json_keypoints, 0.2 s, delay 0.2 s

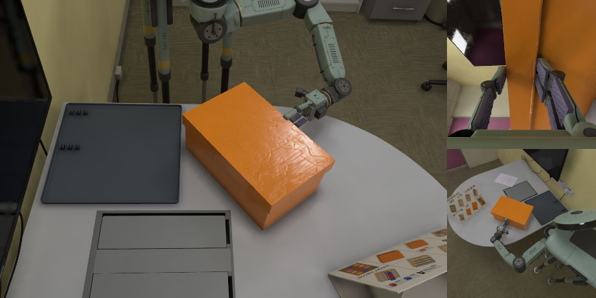R 681 100 142, 29 -96 0, 0 0 -100, 46. Base. Camera 1389 -469 1098, -55 28 -79, 37 93 6
{"arm": {"points": [645.5, 214.7, 141.9, 680.7, 100.1, 175.2, 680.6, 99.8, 109.4]}, "base": [0.0, 0.0, 0.000]}

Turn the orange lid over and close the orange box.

{"arm": {"points": [645.1, 214.7, 119.9, 680.5, 100.2, 149.2, 680.4, 99.7, 92.6]}, "base": [0.1, 0.1, 0.000]}
